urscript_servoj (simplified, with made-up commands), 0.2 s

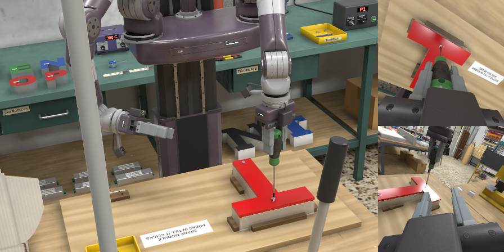R joints 49 54 56 80 -96 -85 -39, 380 -217 1106, 67 74 -7, 67 -56 49, 38. L joints -18 57 16 62 0 44 37, 552 26 1099, 1 -1 -100, 32 -95 1, 32. Torso joints 966. Base. Camera 1752 -547 1854, -85 25 -46, 30 95 -5
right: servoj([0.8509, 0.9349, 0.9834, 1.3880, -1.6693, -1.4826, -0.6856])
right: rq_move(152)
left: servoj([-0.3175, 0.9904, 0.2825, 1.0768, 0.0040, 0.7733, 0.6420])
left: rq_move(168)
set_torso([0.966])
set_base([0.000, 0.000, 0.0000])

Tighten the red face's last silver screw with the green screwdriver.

left: servoj([-0.3172, 0.9790, 0.2916, 1.0878, 0.0024, 0.7561, 1.1053])
left: rq_move(255)
